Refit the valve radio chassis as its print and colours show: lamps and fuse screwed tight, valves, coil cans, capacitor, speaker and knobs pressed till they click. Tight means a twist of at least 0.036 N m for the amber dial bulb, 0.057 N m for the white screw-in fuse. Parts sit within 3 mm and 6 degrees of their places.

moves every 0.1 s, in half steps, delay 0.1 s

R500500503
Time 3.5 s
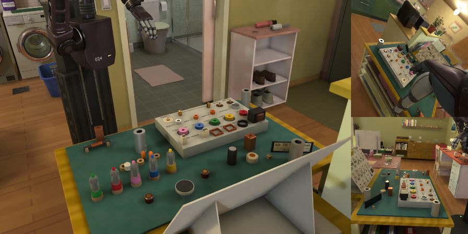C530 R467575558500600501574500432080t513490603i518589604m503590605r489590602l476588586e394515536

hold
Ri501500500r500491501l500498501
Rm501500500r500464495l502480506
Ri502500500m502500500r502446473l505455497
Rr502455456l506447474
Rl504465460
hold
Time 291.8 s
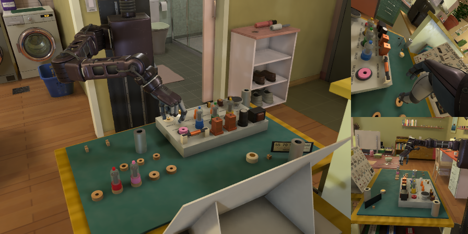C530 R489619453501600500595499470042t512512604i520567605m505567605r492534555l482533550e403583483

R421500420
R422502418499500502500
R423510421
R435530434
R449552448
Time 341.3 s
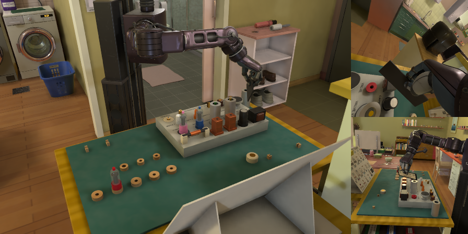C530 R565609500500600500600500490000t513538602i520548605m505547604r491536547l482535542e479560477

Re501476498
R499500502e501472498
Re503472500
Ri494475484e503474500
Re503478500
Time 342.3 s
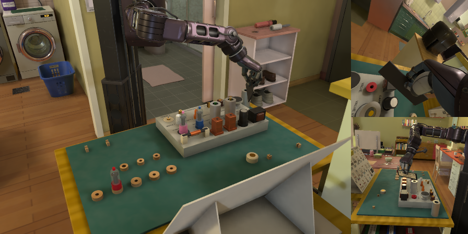C530 R565610499500600500600500490000t513538602i520547604m505547604r491536547l482535542e482547477

Re507476501
R500498503e507476501
Rt505532478m499481488e509472502
Re509472502
R497498503e509476502
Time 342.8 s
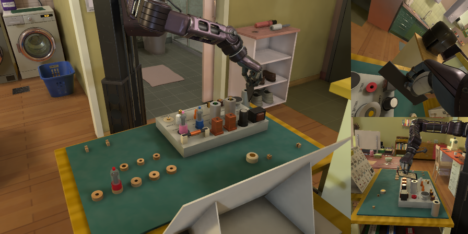C530 R565610499500600500600500490000t513537602i520547604m505547605r491536547l482535542e484540477

Re506480502
Re505486504
Re506486502
Re506486502
R500498503e502492501
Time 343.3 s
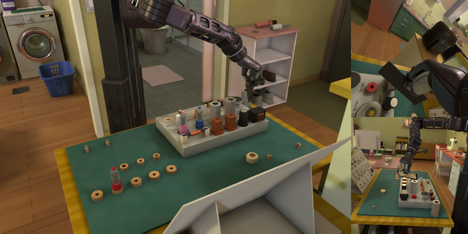C530 R565610500500600500600500490000t513537602i520547604m505547605r491536547l482535542e486535478

R500496503
hold
hold
hold
hold
R485498509501484498500
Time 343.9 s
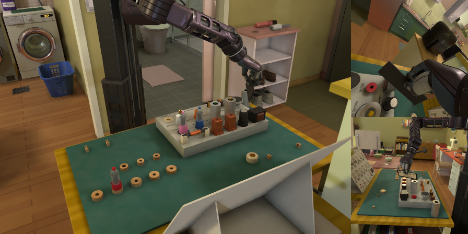C530 R565610499500600500600500490000t513537602i520547604m505547605r491536547l482535542e486535478

R473498514504468495500
R456498519505452494500
R450498523507442495500e463482488
R453498523505442494500e466488491
R459498521505448494500e467508493
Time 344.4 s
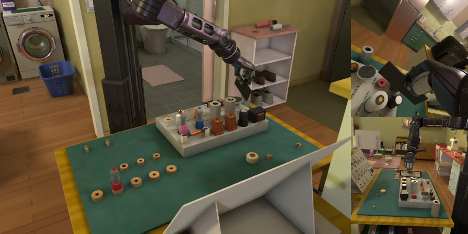C530 R556609503503600505596496526000t513537602i520547604m505547605r491536547l482535542e478533475

R457500521505448494500e458530494
R451500525508440494500
R447498527508434491500
R447496527508432491500
R447498527506434492500
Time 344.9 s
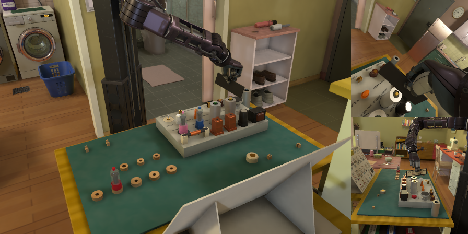C530 R544610509506599512571487570000t513537602i520547604m505547605r491536547l482535542e469539474

R450498526508434494500
R450500526508434494500t506532478i495475484
R450502526506434492500
R448508525506434492500e516506503
R448514525506436492500e523504503
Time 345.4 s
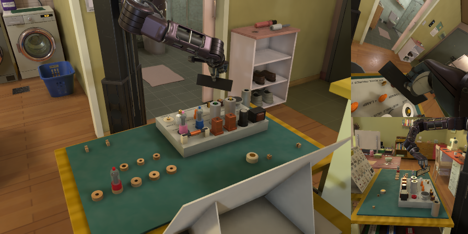C530 R531610515503598521520479596000t514537602i519547604m505547604r491536547l482535542e470542475

R451522525506436492500
R450534526506434492500
R453550523507440495500
R461568520504452495500e540530515
R474572513503466497500
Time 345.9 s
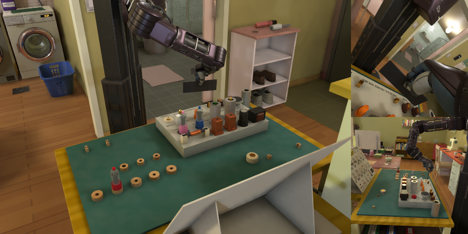C530 R518619521496596527466473590000t514537602i519547604m505547604r491536547l482535542e479548477

R485566509501480498500
R493546505
R497522503
hold
R500498503498500499500
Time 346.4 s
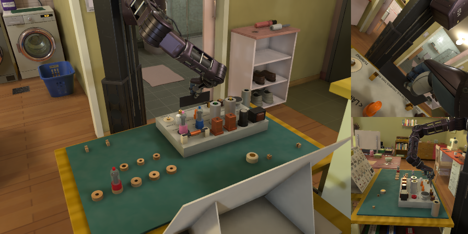C530 R515631522493596527454473585000t514537602i519547604m505547604r491536547l482535542e483553480

hold
hold
hold
R499508502502496501500
R500516503502492501500
R500516503
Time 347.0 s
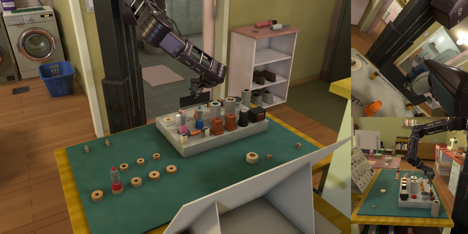C530 R515632522493596527453473584000t514537602i519547604m505547604r491536547l482535542e484554481

R500510503500496500500
R499510502
R499510502
R500506503
hold
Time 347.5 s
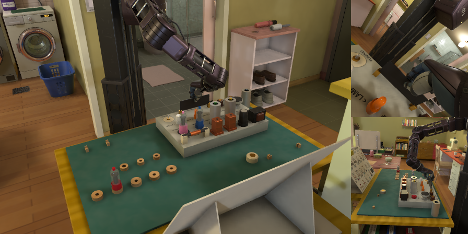C530 R515635522492596528451472582000t514537602i519547604m505547604r491536547l482535542e486556482

hold
hold
R499508502
R499516502
R499518502
R500516503
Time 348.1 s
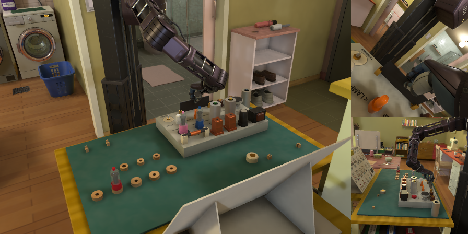C530 R515638522492596527451472582000t514537602i519547604m505547604r491536547l482535542e486558483

R500510503
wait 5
R499502502
hold
hold
Rt504525485i497481489m499485491
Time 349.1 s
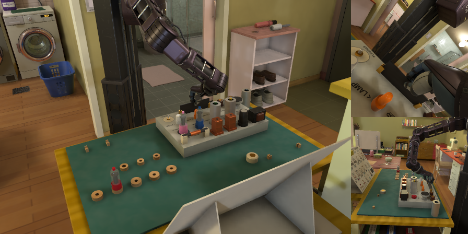C530 R515639522492596527451472582000t514537602i519547604m505547604r491536547l482535542e487558483

R502504501t501509496i499493497m500495497
Rt500499500i500501500m500501500
R499498502t500497500i500503500m501503500
R500474500500502500500t500495500i500504500m500504500e493478489
R501446496497508500500t499489501i500508500m500507500r500500503l500499503
R505426481494522501500t499488502i500508501r500499503l500499502
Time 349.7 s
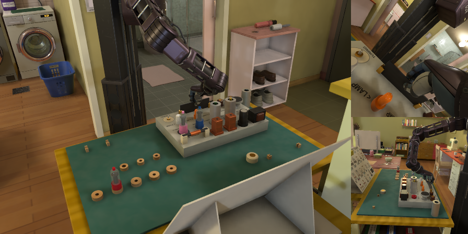C530 R516636522492596527452472583005t514533602i519551604m505551604r491536547l482535542e485555481

R508420465492538504500t499492502i500503501r500498506l501498505
R511434449491552505500r500499504l500499502
R514456442488562505500r500500503l501498503
R518478437486566507500i501499500r500500502l501499502
R517490439486566507500l501499502
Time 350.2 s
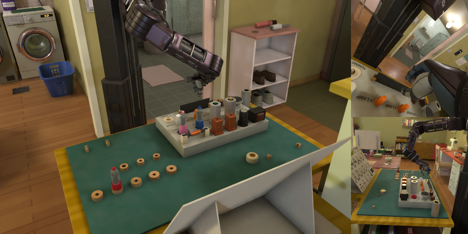C530 R519621510499598520491480597019t513523604i519556605m505556605r491534553l482533547e470545475

R518496437485566506500r500500502e457476493
R517498439486564504500l500500501
R518498437486566504500r500500501
R516500436488566505500t500499500
R516500436491566505500l500501501
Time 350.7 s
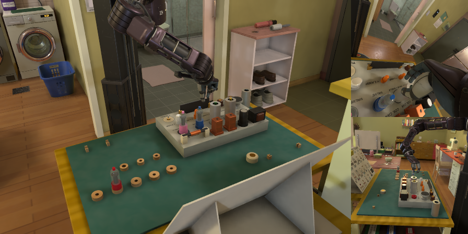C530 R523620493502600508548492587019t513524604i520555605m505556605r491534555l482532549e460540474

R518500437492566504500
R519498436492566504500
R519498436495568503500
R519498436496568502500
R518500434497568500500
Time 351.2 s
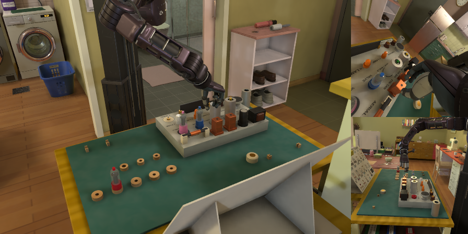C530 R528620475500600501589499545020t512523604i520555605m505556605r491534555l482533550e455539474

R519498433499570502500
R519498436500568500500e510490498
R518498437500566500500
R518498437500566500500
R518502437499566502500
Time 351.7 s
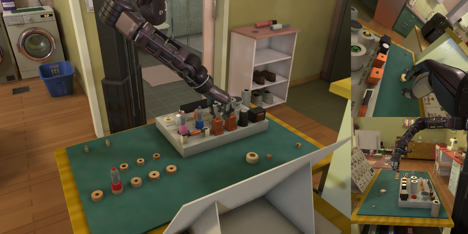C530 R532620458500600501599500487020t512523604i520555605m505556605r491534555l482533550e458537474

R518504440499566502500
R514516452498554499500
R508528468498536499500
R504524485499518502500
hold
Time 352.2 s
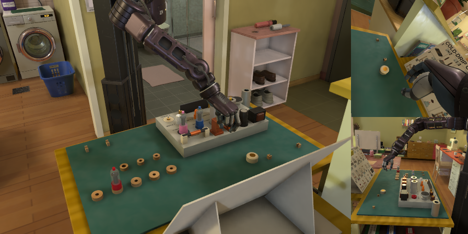C530 R536624445501600500584500446020t512523604i520555605m505556605r491534555l482533550e465540474

hold
hold
hold
hold
B500500493
B500500479
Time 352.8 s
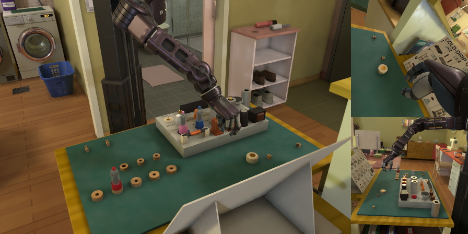C530 R535625444500600500583500444020t512523604i520555605m505556605r491534555l482533550e465540474

B500501462
B500501448
B499501437
B499500430
B500501427
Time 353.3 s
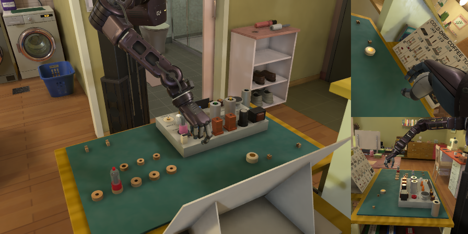C530 R505625432500600500571500429020t512523604i520555605m505556605r491534555l482533550e442540475

B500501428
B500501433
B500500442
B500500454
B499500470
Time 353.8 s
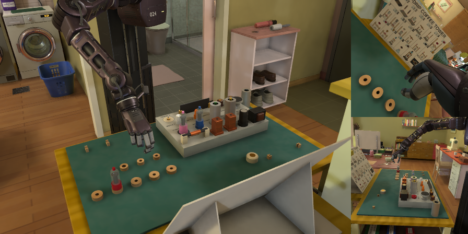C530 R468624425500600500553500415020t512523604i520555605m505556605r491534555l482533550e415540480

B499500485
hold
hold
hold
hold
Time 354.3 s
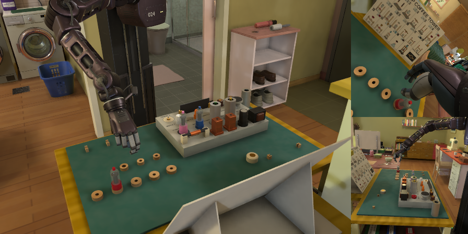C530 R463625425500600500551500414020t512523604i520555605m505556605r491534555l482533550e412540482

hold
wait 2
Re497504500
hold
R500496503e489512504
R500496503e489514504
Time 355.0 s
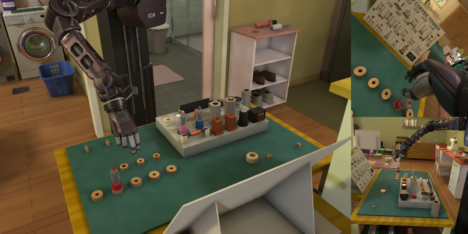C530 R463625425500600500551500414020t512523604i520555605m505556605r491534555l482533550e411541482

Re489516504
Re488518505
Re485522506
Re484526507
Re485526506
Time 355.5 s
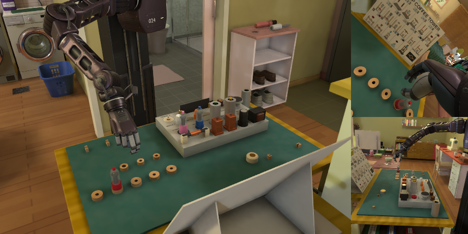C530 R463625425500600500551500414020t512523604i520555605m505556605r491534555l482533550e408547483

Re484528507
Re484532507
Re484536507
Re484538507
Re485540509
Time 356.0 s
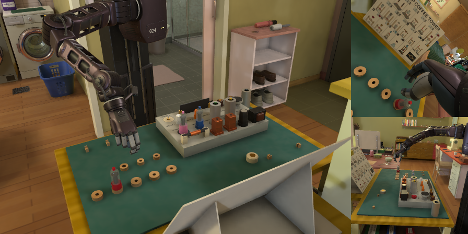C530 R463624425500600500551500414020t512523604i520555605m505556605r491534555l482533550e404555485

Re486540507
Re489540507
Re491540505
Re491540505
Re492540504
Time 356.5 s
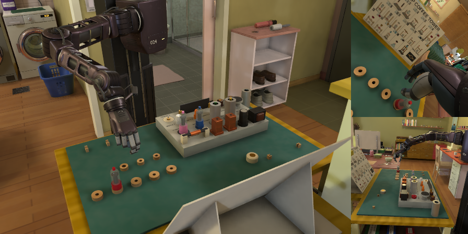C530 R463624425500600500551500414020t512523604i520555605m505556605r491534555l482533550e401565487

Re495540503
Re495536503
Re496532502
Re499526502
Re499522502
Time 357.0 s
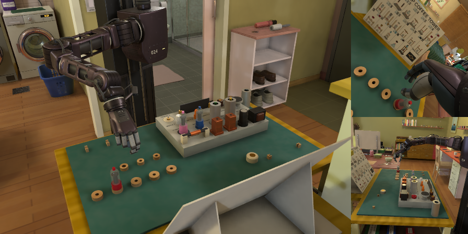C530 R463624425500600500551500414020t512523604i520555605m505556605r491534555l482533550e399574488

hold
Re500512500
R500502503
hold
hold
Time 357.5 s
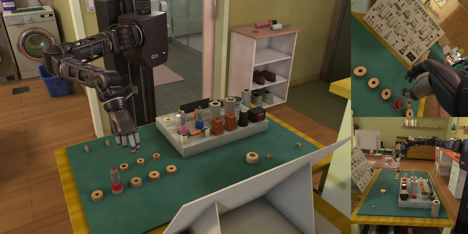C530 R463624425500600500551500414020t512523604i520555605m505556605r491534555l482533550e399577488

R502500501
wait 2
R499500502500498500500t500499500i500502500m500501500
R491498498500492500500t500489500i500511500m500511500
R481498492500484500500
R470500486500474500500
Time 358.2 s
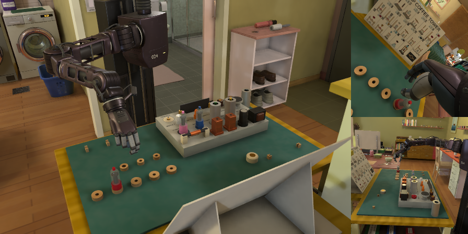C530 R462624424500600500554500416030t512518605i520561606m505561605r491534555l482533550e398577488

R463504482500466500500
R460512483500464500500t500499500
R463522482497464500500
R473532488497474500500
R485538493499486502500
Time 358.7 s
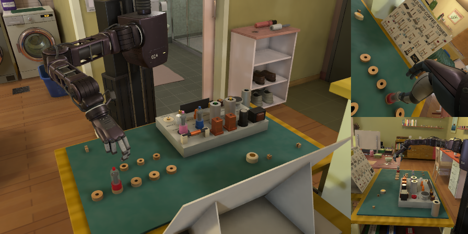C530 R452628419500600500576500435042t512512604i520566605m505567605r491534555l482533550e398578489

R494526498500494500500
R499510502
hold
hold
hold
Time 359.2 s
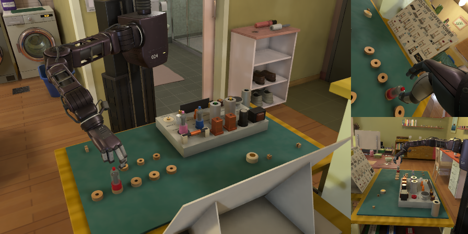C530 R451632419500600500579500438042t512512604i520566605m505567605r491534555l482533550e398578488

hold
R503498503
hold
R503498503
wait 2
R494514501t500504500i499498500m500499500
R490530500t501516498i499492499m500494499r500500499l500500499
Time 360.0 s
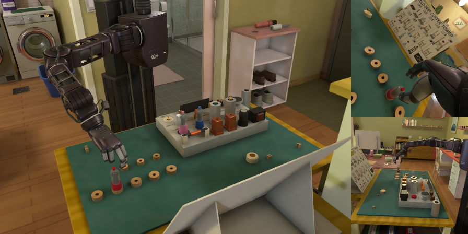C530 R451633419500600500579500438041t512512604i520566605m505567605r491534555l482533550e398578488

R492540501t501506500i500497500m500498500r500499500l501500500
R497540503t501517496i499491498m500491498r500500498l501500498
R500540503t500493501i500502500m500500501r500500501l501500500
R502534501m500501501
R500522503t499489502i501505501l500500501
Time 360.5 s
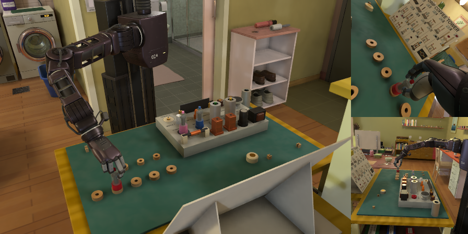C530 R450643418500600500579500438029t513519604i519561605m505562605r491534555l483533549e400579487

hold
Rt500499500
hold
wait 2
Rt500506500i500495500m500495500
hold
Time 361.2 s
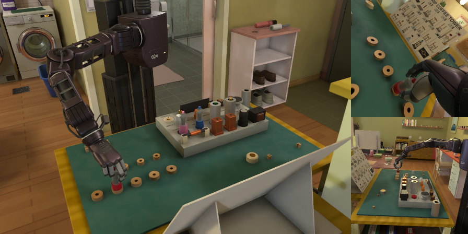C530 R449645419500600500579500438034t513516605i520563605m505563605r491534556l482533550e400580487

Ri500495500m500495500
Rt500505500i500495500m500495500
Rt500501500i500499500m500499500
Rt501514496i499493498m500493497r500500499l500500499
Rt503530487i498486495m499486493r500500497l500500498
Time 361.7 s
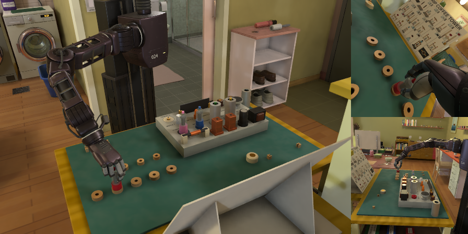C530 R449645419500600500579500438022t513522605i520557605m505557605r491534555l482533550e400580487

Rt505538480i497481493m499481491
R502484501t503532485i498484495m499483493l501500498
R502456501t502524491i498487496m500486495r500500498l501501498
R503430503t501521492i499488497m500487495r500500498
R502412504t501519493i499490497m500489496r500500498l500500498
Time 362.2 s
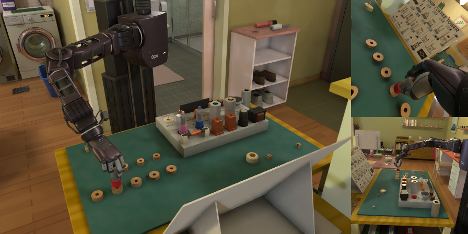C530 R450637418500600500579500438019t513525604i520556605m505557605r491534552l482534547e399579488

R505406507t500517495i499491498m500491497r500500498l500500498
R510402510t500516495i499492498r500500498
R523406519r500501498l500500498
R539412532500502500500t501516495i499493498r500501498
R556426546t501515495i499494498l500501498
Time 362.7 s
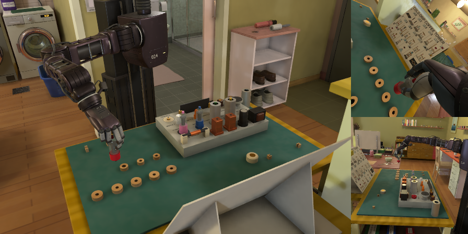C530 R454613422500600500578499438019t512524604i520555605m505557605r492534549l482534544e397576489

R568446559500502500500r500501498
R579466567500504500500t501516495i498493498
R585484573502504501500t502518494i498492498m500490496r500501499
R590494576502504501500t502521493i498491498m500489496
R592498578t502521492i499490497m500488495
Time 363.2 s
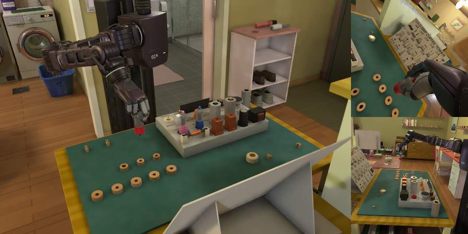C530 R474605439500600500576500435019t513524604i520556605m505557605r492536547l482535543e400575487

R590498576500504500500
R591498575t502520493m499489496e546484478
R588500575501504498500e553478476
R590498576501504498500e562476475
R592500578500504500500t502519493i498492497e573478474
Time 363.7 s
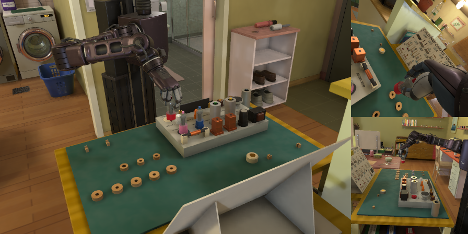C530 R497605458500600500574500433019t513524604i520555605m505557605r492536547l482535543e413571481

R592498578500504500500t502518494m500490497e584478476
R590500576501504498500i498493498e589472483
R590500576501504498500i499492498m500490496e593454491
R590498576t501519494i499491498m500489496e600436501
R589498578500504500500e605428514
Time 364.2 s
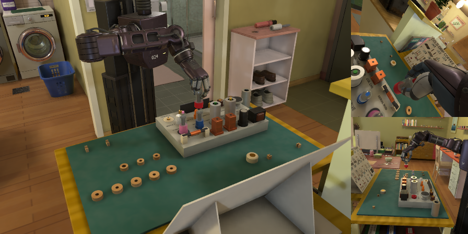C530 R520605477500600500572500430019t513524604i520556605m505557605r492536547l482535543e437560478

R589498578500504500500e612428527
R590498576500504500500t501518494i499492497m500490496e611438534
R590498576500504500500t501517495i499493498m500491497e609456540
R587500577501504498500t501516495i499494498m500492497e607464549
R586502575500504497500t501515495e605474555
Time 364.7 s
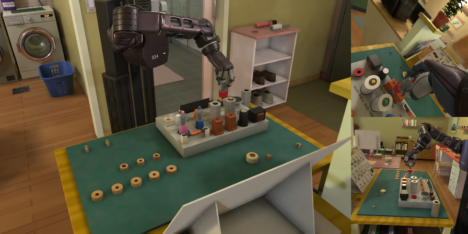C530 R543605497499600500569501428019t513524604i520555605m505557605r492536547l482535543e466546487

R584508574e599490556
R578524569500502500500t501516495
R568542559500502500500t501518494i498492498m499490496
R554560547t501519494
R537574533500502497500
